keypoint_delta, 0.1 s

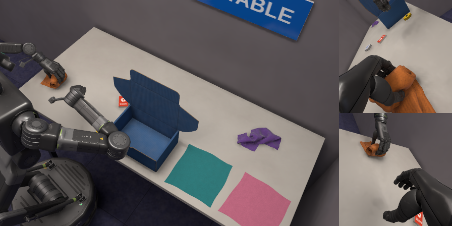R -415 1359 1062, -2 99 14, -17 -14 97, 70, tips 15 4 125, 21 89 126, 4 89 125, -13 90 122, -28 91 109. L -590 1465 1290, 16 98 -7, -89 18 41, 36, tips 15 -21 125, 21 -71 126, 4 -71 125, -13 -72 122, -28 -73 109. Base. Camera 2297, 3 81 59, 100 -4 0

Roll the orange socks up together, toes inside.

R500500500501501496500499504t500500500i500501500m500500500r500500500l500501500 L487501505531498486511493496t501491498i500506498m500503499r500508500l500507500 B500500500
